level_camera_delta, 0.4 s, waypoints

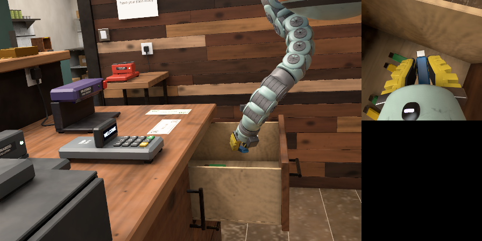R 179 424 1175, -19 76 62, 96 1 27, 20. Camera 513, -2 26 96, 100 8 0

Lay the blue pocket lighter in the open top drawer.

R499546498499501500487
